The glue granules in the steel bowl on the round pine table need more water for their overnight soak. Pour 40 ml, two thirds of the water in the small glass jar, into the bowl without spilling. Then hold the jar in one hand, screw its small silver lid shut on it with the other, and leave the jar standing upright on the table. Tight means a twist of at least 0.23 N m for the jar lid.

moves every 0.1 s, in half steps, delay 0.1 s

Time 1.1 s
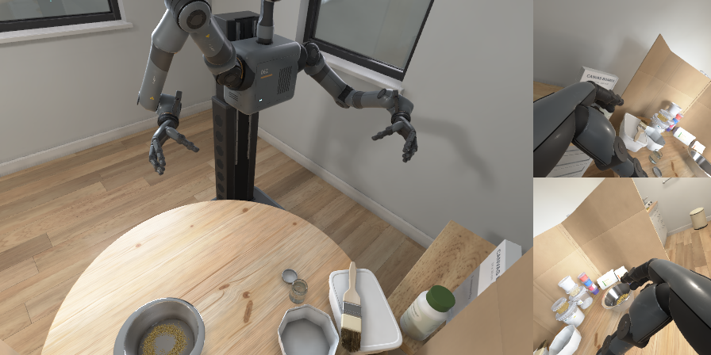C540 R445632424570537439434501425096t517487622i529606624m506607625r482607621e454539456 L614629453426536443443510581096t517513622i529394623m506393625r482393621e607646581

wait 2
Rr501490501
Rr504458495
Rr505437468
Rr503450449
Rr501478455
hold
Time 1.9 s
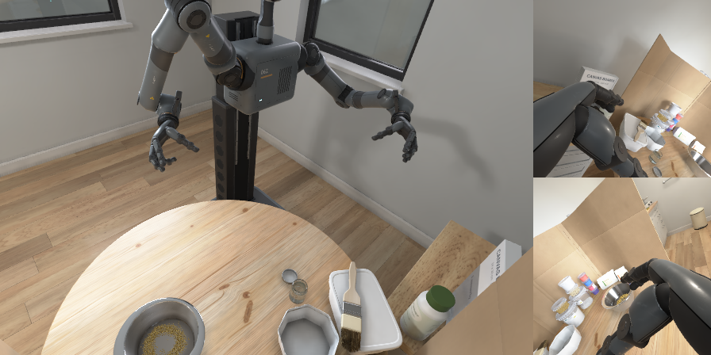C540 R445632424570537439434501425096t517487622i529606624m506607625r487543591e454539456 L614629453426536443443510581096t517513622i529394623m506393625r482393621e607646581

Rr500500492
hold
hold
Lr501511502
Lr504542495
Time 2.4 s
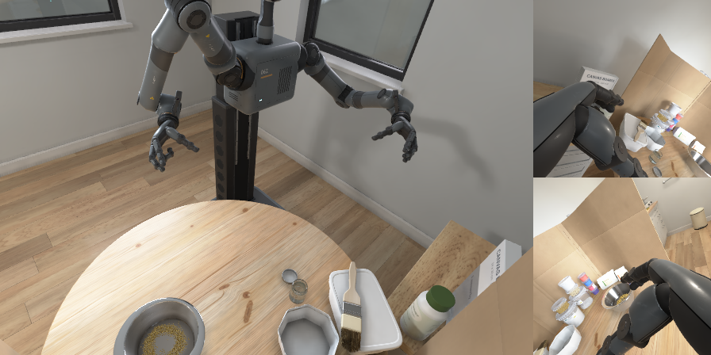C540 R445632424570537439434501425096t517487622i529606624m506607625r487540567e454539456 L614629453426536443443510581096t517513622i529394623m506393625r482393621e607646581

Lr505563468
Lr503550450
Lr501523457
hold
Lr500501493
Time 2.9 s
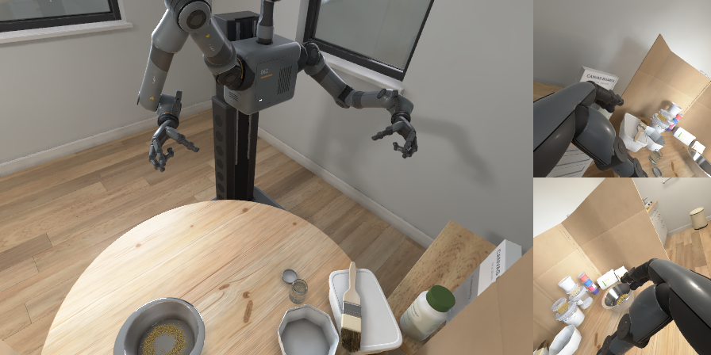C540 R445632424570537439434501425096t517487622i529606624m506607625r487540567e454539456 L614629453426535443443510581096t517513622i529394624m506393625r487460576e607646581

Rt500501500 Lr500499495
R495494504t500506502i499494501m500494500
R489486509503502501500t500511502i499489501m500488500
R479470516506504499500t500514501i499489500m500488500
R468454526509506500500t500507500i500495500m500495500
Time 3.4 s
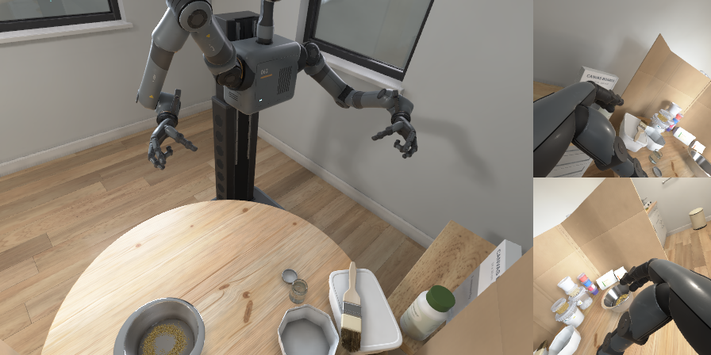C540 R444631425569537438433501426090t517493624i528599625m506601625r487540567e456538457 L614629453426536443443510581096t517513622i529394623m506393625r487460567e607646581

R457440537509506500500i500496500m500495500
R451428542512508501500t500502500i500496500m500497500
R451422546512508501500t500512501i499492501m500493500r500500498
R457420550511508504500t500504500i500498500m500498500r500501500
R464416551509510505500t500498500i500502500m500501500r500500501
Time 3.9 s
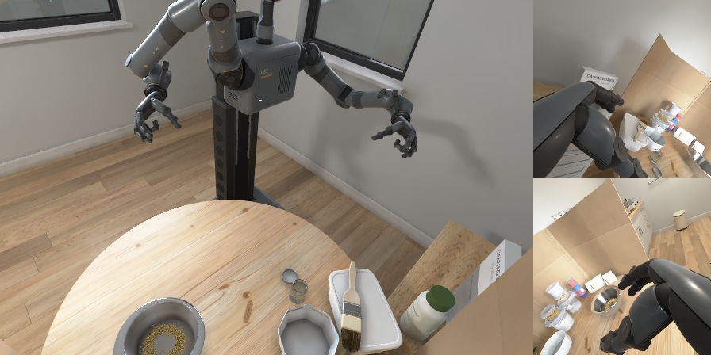C540 R432614435564544438428507431070t517504624i527589625m506591625r487540566e473533461 L614629453426535443443510581096t517513622i529394624m506393625r487460567e607646581

R473412552508510507500m500502500r500500501
R482408548509512509500
R490406542511514510500
R501404532511518510500
R514402522512520512500e592542500
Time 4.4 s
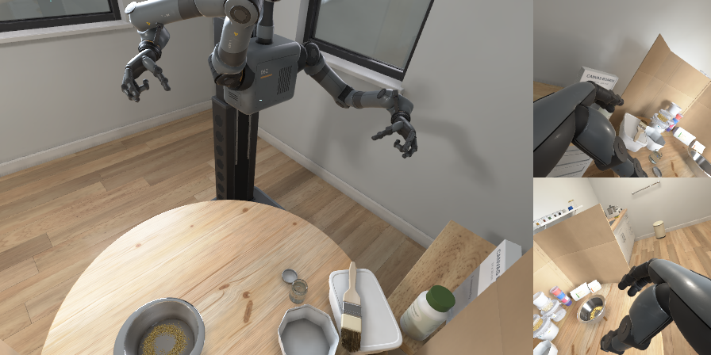C540 R425590449553555435420507441072t517502624i528591625m506591625r487540567e491535462 L614628453426536443443510581096t517513622i529394624m506393625r487460567e607646581

R527406512511524515500e605552514
R537412503509526516500e602570506
R548422494507528516500e589594488
R556434483504530518500
R565448473499530518500e560634464
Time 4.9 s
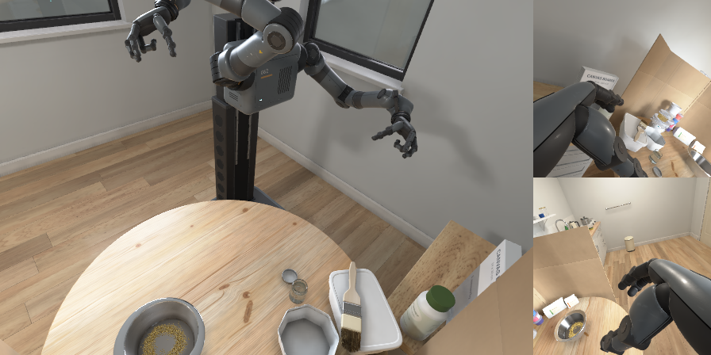C540 R432565452528567431407500462073t517502624i528591625m506591625r487540567e518553462 L614629453426535443443510581096t517513622i529394623m506393625r487460567e607646581

R573464467497530517500e543650465
R580478464495528518500
R586490463491526519500
R588504462487524519500
R589518459483522521500e473672503
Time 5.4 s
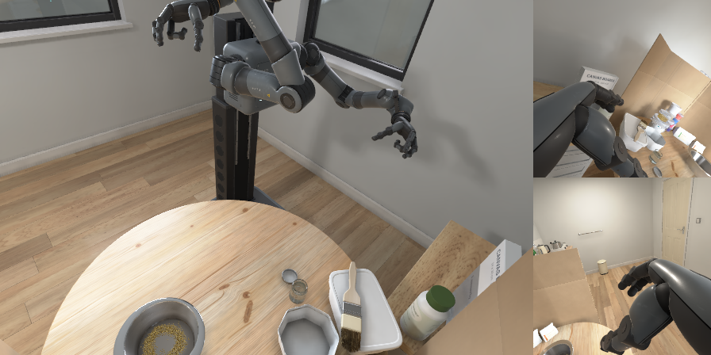C540 R452556443494566425402481490073t517502624i528591625m506591625r487540567e530595456 L614629453426536443443510581096t517513622i529394624m506393625r487460567e607646581

R584532457480518520500e454668510
R578544454480512518500e444656526
R571556453479506516500
R564566453479502516500
R555574453480496514500e400614537
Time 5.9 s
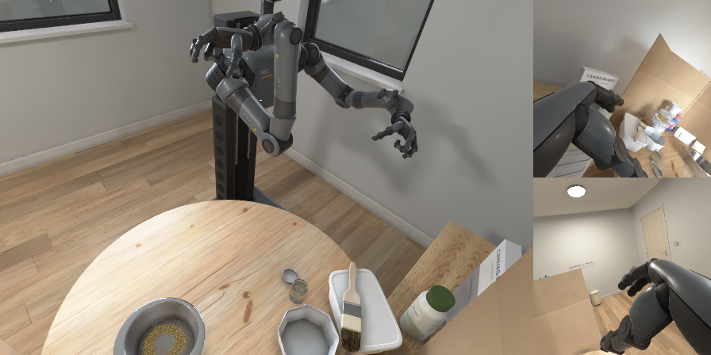C540 R474565430471548417408463510073t517502624i528591625m506591625r487540567e517640462 L614629453426536443443510581096t517513622i529394624m506393625r487460567e607646581

R546580451483490510500e389594531
R536584449486486508500e393580544
R530588451488484508500e393566555
R525590453488480508500e377552545
R516590453490476507500e366536539
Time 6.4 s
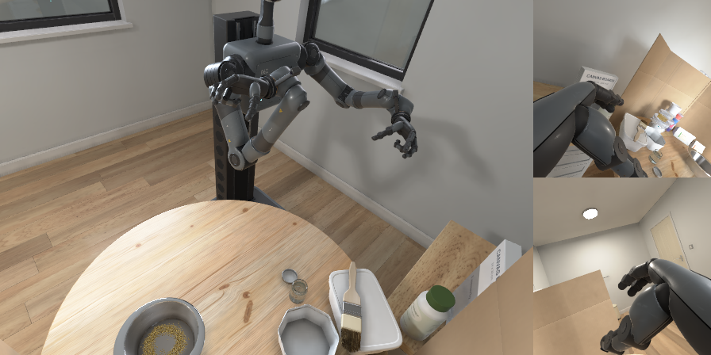C540 R487586416475530408411454509073t517502624i528591625m506591625r487540567e488665474 L614628453426536443443510581096t517513622i529394624m506393625r487460567e607646581

R509592452491472504500e374524551
R503592453493470503500e385514566
R498590457496468502500e393504568
R493586461500466500500e397492564
R488578464503464501500
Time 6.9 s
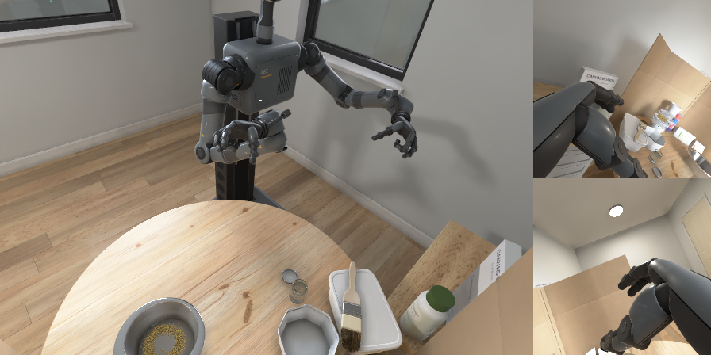C540 R490611403500522402414450489073t517502624i528591625m506591625r487540567e454671489 L614629453426536443443510581096t517513622i529394623m506393625r487460567e607646581

R484572465504464500500
R481564469506464499500
R480556472509466500500
R480548472511466500500
R480540472515466500500e437458516
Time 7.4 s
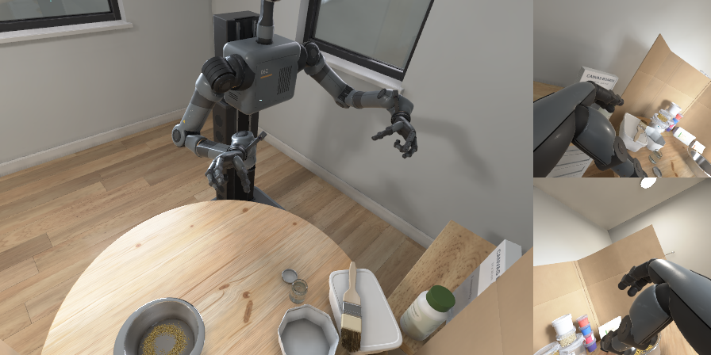C540 R488631394532527409423452458073t517502624i528591625m506591625r487540567e430664503 L614629453426535443443510581096t517513622i529394623m506393625r487460567e607646581

R481534473518468501500e441458505
R486528474521472502500e447458495
R492524473523474503500e451452478
R499520474524476504500e449446464
R504518474527480505500e450440448
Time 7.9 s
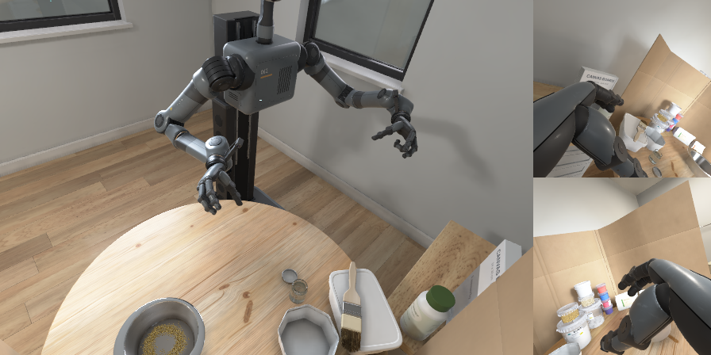C540 R485641387556542429440462430073t517502624i528591625m506591625r487540567e414652503 L614628453426536443443511581096t517513622i529394623m506393625r487460567e607646581

R510514474531484506500e455432435
R522512475533488509500e467428423
R529512478534492511500e482430416
R537512479534496513500e497436411
R543514483535500515500e512442406
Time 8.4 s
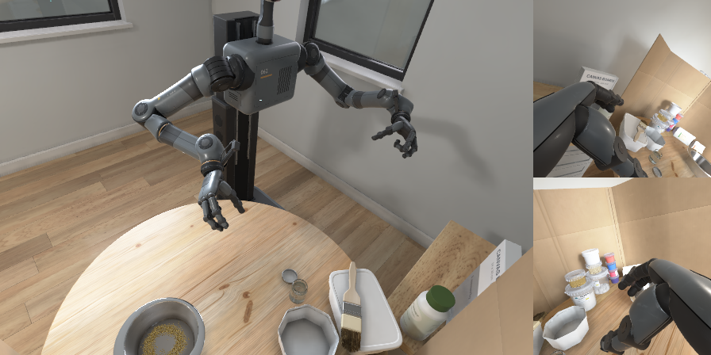C540 R489646381562563453453481414073t517502624i528591625m506591625r487540567e404634485 L614628453426536443443511581096t517513622i529394624m506393625r487460567e607646581

R549516487533504516500e525448405
R552518489532506516500e538448404
R555522490531508519500e548456408
R557528494529512520500
R559534495527514521500
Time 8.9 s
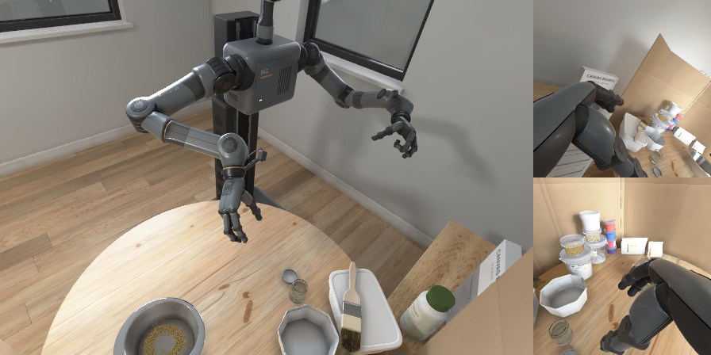C540 R503652378550583473451501413073t517502624i528591625m506591625r487540567e413620459 L614629453426536443443510581096t517513622i529394624m506393625r487460567e607646581

R561538494525514522500
R566546496523514522500
R569552497522514525500e611536445
R571556496519514527500e620532454
R570560495515514528500e626534467
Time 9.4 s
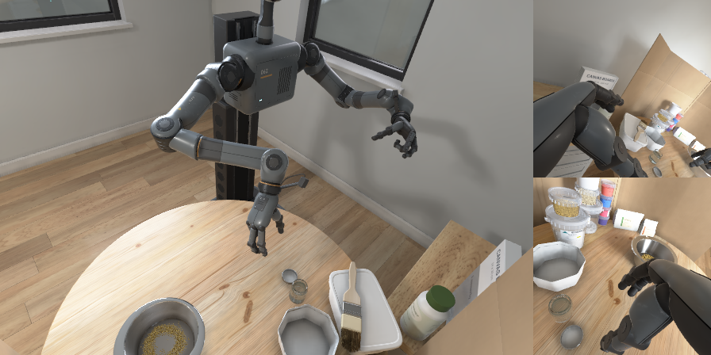C540 R518665377527596489438509422073t517502624i528591625m506591625r487540567e438624440 L614629453426536443443510581096t517513622i529394624m506393625r487460567e607646581

R566562494512512527500e621530480
R557554494511512524500e610520490
R542542496506510519500
R526528499503506512500
R513514501501502506500
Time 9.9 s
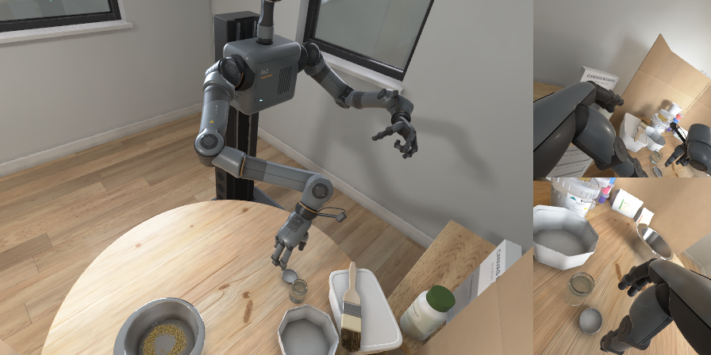C540 R534681376503600500428502431073t517502624i528591625m506591625r487540567e469631435 L614629453426536443443510581096t517513622i529394624m506393625r487460567e607646581

hold
hold
hold
R500502500
R499512498
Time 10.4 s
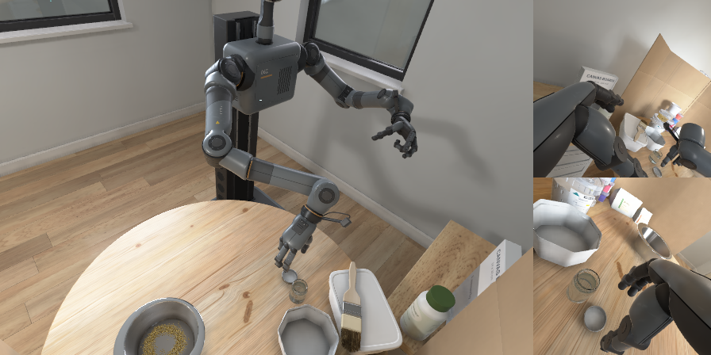C540 R535683376500600500427500432073t517502624i528591625m506591625r487540567e473631435 L614629453426536443443510581096t517513622i529394624m506393625r487460567e607646581

R498526496
R500544496
R501558493
R501562493
R502556495
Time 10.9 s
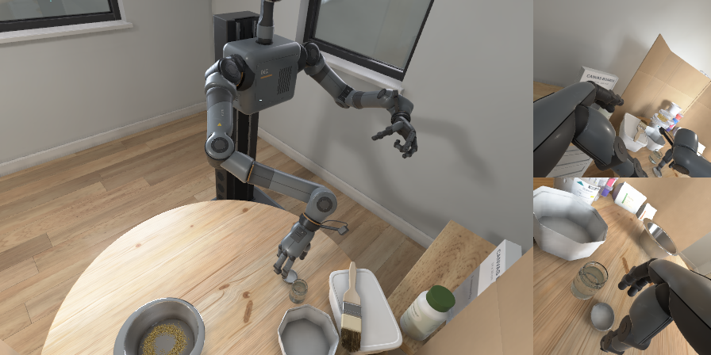C540 R535692375500600500427500432073t517502624i528591625m506591625r487540567e475634437 L614629453426536443443510581096t517513622i529394624m506393625r487460567e607646581

R501544497
R499534498
R500522500
R500512500
Rm500499500
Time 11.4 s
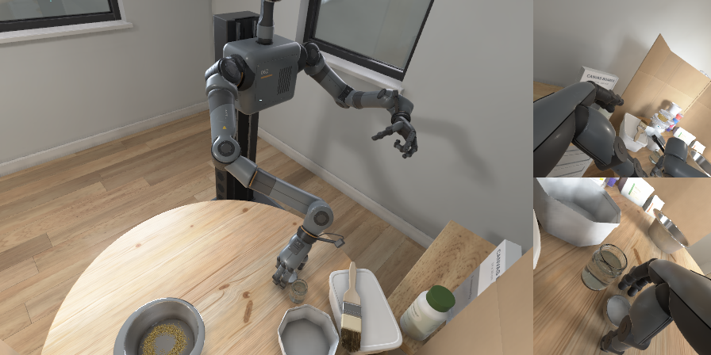C540 R536703374500600500427500432073t517502624i528591625m506591625r487540567e479638439 L614629453426536443443510581096t517513622i529394624m506393625r487460567e607646581

Rt500505500i500497500m500497500r500500499
Rt501511500i500494500m500494499r500500497
R498506501t501514500i500493500m500493499
Rt501514500i500494500m500493500r500500497 Lt500497501i500502501m500503500
Rt501515499i499492500m500492500r500500497 Lt500492502i499508501m500508500
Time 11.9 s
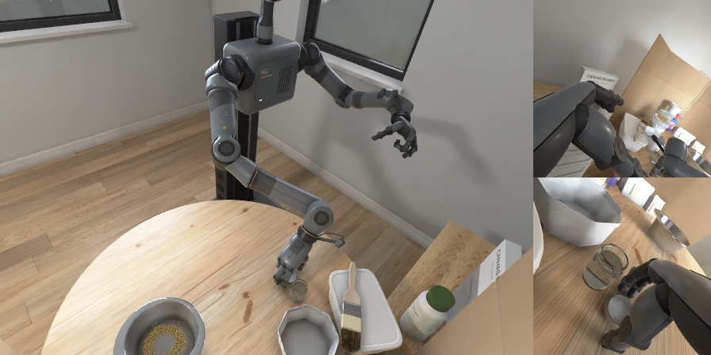C540 R536703374501600500427500432063t517507624i527586625m506586624r487540564e479638439 L614629453426535443443511581096t517513622i529394624m506393625r487460567e607646581

Rt501515499i499492500m500492500r500500497 L499500498t500488502i499511501m500512500
Rt501514498i499491499m500492499r500500497 Lt500490501i499512500m500512500
R497506499t501513498i499491499m500491499r500500497 Lt500496500i500499500m500501500
Rt501514498i499491499m500491499 Lt500495500i500501500m500501500r500500499
Rm500491499r500501498 Lt500500499i500503500m500503500r500499500
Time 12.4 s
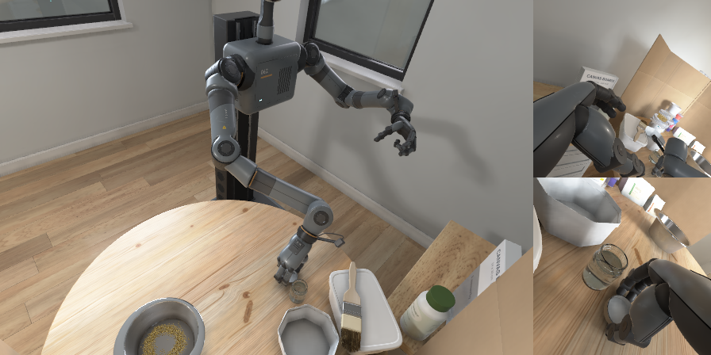C540 R536703374501600500427500432044t517517623i526577624m506578624r487540560e479638439 L614628453426535443443511581078t517500624i528406625m506406625r487460567e607646581

Rr500501498 Lt500497500i500504500m500505500r500500501
Lt499500500i500499500m500501500r500500501
Rr500501499 Lt500492500i500503500m500503500r500500499
Lt500498500i500502500m500502500r500500499
Lt500497500
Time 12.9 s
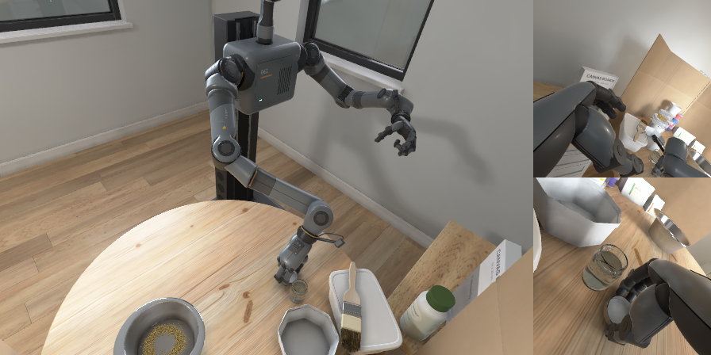C540 R536703374501600500427500432043t517517624i526576625m506576624r487542557e479638439 L614628453426535443443511581072t517497624i528408625m506409625r487460567e607646581

R498504501 Lt500502500r500500501
R498496501 L497504499502500504500
R498484501e492488493 L492508497506502508500
R499462503500498500500t501516497r500501500 L486514498511502515500i500501500
R501446506501496497500 L481520498514502520500
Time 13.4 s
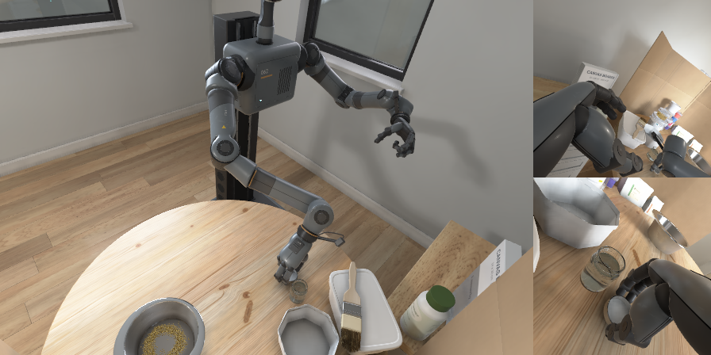C540 R536701374500600500427500432043t517516624i526576625m506576624r487542557e478637439 L612630453424534445443505582069t517496624i528410625m506410625r487460567e607646580

R503442516499492492500 L477526497516504526500
R505446526499486487500 L474528496518504529500
R507458534499480483500 L473530495520504530500
R508468542499476478500 L472532495520506530500
R508474547498474477500 L472530495520504530500
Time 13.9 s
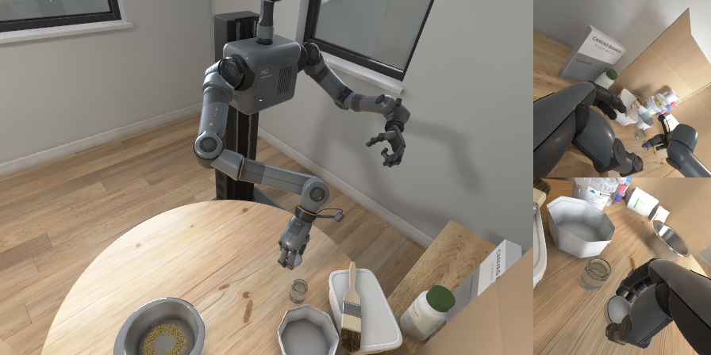C540 R538687380512599499437507423043t517517623i526576625m506577625r486543557e466634437 L605637452415521452448477582069t517496624i527410625m506410625r487460567e606647579

R511474548498472477500 L472530497520504530500
R512474550498472477500e436488509 L472532497520504530500
R512476550497472475500e437484511 L472532497520504530500
R511478548497472475500 L472532497520506530500
R510478546497472475500 L472530495520506528500
